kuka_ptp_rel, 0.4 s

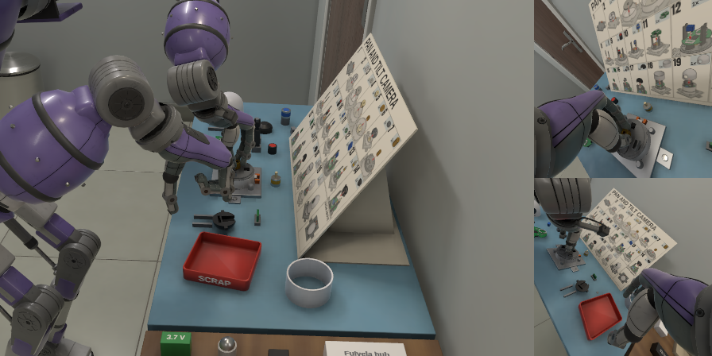R joints 73 50 -19 108 68 -88 -2, 536 -246 153, 0 0 -100, 82 57 -1, 46, tips 15 5 124, 15 88 125, 7 44 74, -10 40 66. L joints 130 5 -116 88 78 -96 146, 531 29 55, 0 0 -100, -44 -90 0, 7, tips 15 -36 124, 23 -58 125, 6 -58 125, -10 -40 64. Torso joints 353. Base. Camera 721 -887 633, -11 83 -55, 98 17 6

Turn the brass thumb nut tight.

R: PTP_REL {A1 0.47, A2 0.00, A3 0.06, A4 0.03, A5 0.16, A6 -0.34, A7 0.12}
L: PTP_REL {A1 3.57, A2 13.08, A3 -3.16, A4 18.61, A5 -21.22, A6 19.90, A7 -28.73}
L: GRIP(0.0)
L: SET_ring({ring_x 0.0, ring_y -0.1, ring_z -2.7})
SET_torso({t1 -2.7})
